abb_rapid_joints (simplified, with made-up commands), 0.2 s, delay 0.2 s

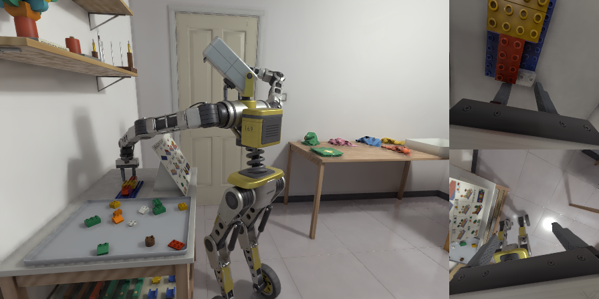R joints 148 46 -112 103 -47 103 -125, 345 -205 467, 0 0 -100, 0 -100 0, 110. L joints 74 42 -102 44 -83 67 150, 536 419 23, -2 1 -100, 54 84 0, 44. Torso joints 421. Base. Camera -688 777 503, 72 -64 -25, -66 -75 1
T_ROB_R: MoveAbsJ [148.2,45.9,-111.8,103.4,-47.2,102.9,-125.3], v10, fine, tool0;
T_ROB_R: g_MoveTo 110.0;
T_ROB_L: MoveAbsJ [74.1,41.6,-101.6,44.0,-83.0,67.5,149.8], v10, fine, tool0;
T_ROB_L: g_MoveTo 44.3;
Set_torso [420.6];
Set_base [0.0,0.0,0.0];

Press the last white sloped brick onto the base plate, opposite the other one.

T_ROB_R: MoveAbsJ [148.2,45.9,-111.8,103.5,-47.2,102.8,-125.3], v10, fine, tool0;
T_ROB_L: MoveAbsJ [79.3,46.9,-101.8,53.1,-84.5,71.4,153.1], v200, fine, tool0;
